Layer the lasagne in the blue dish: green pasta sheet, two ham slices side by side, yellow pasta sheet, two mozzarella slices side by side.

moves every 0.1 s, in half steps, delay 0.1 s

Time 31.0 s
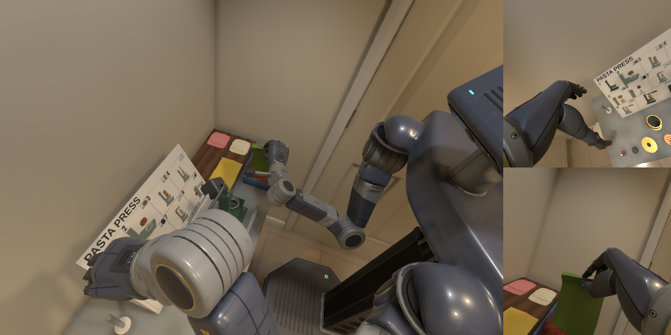C548 R533651410479563575522428566000t516538624i517555626m507544568r490541560l479540554e606676343 L471602279500600500597500475096t515512623i521394624m504394625r487393622l472396602e527604224

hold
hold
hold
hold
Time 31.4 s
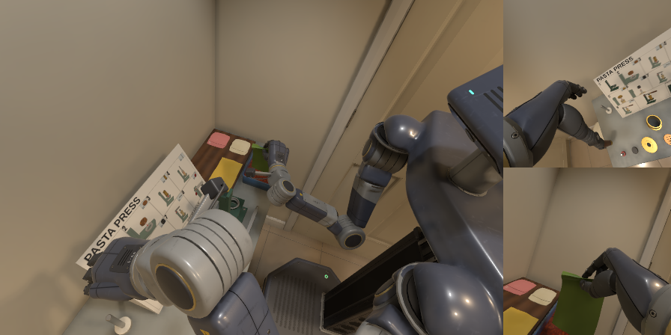C548 R533651410479563575522428566000t516538624i517555626m507544568r490541560l479540554e606676343 L471602279500600500597500475096t515512623i521394624m504394625r487393622l472396602e527604224

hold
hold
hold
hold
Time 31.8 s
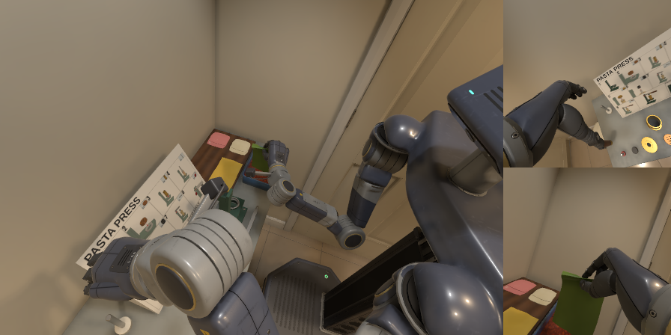C548 R533651410479563575522428566000t516538624i517555626m507544568r490541560l479540554e606676343 L471602279500600500597500475096t515512623i521394624m504394625r487393622l472396602e527604224

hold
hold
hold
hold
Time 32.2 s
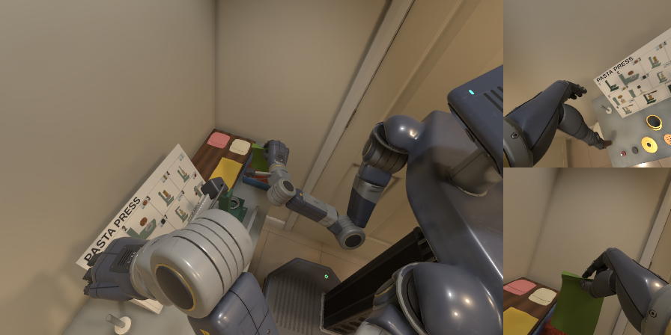C548 R533651410479563575522428566000t516538624i517555626m507544568r490541560l479540554e606676343 L471602279500600500597500475096t515512623i521394624m504394625r487393622l472396602e527604224

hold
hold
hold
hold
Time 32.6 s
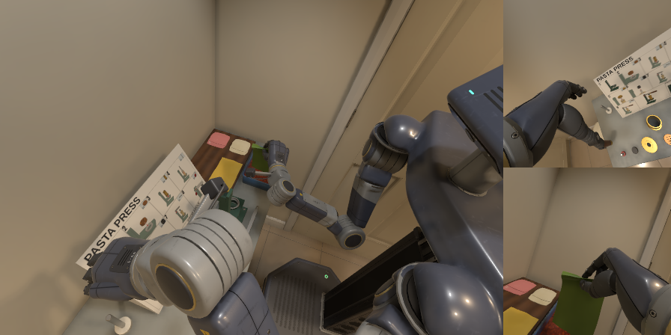C548 R533651410479563575522428566000t516538624i517555626m507544568r490541560l479540554e606676343 L471602279500600500597500475096t515512623i521394624m504394625r487393622l472396602e527604224

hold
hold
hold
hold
